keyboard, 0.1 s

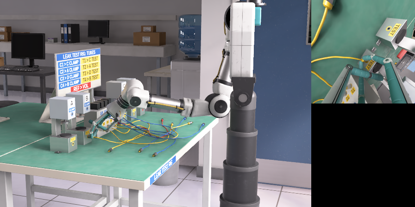R -278 524 2030, -65 74 19, -70 -68 22, 35, tips 0 53 154, 11 -2 198, -7 -3 198. Base. Camera 562, 0 18 98, 100 0 0

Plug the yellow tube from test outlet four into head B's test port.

> x6 index 34 5 8 middle -30 3 8
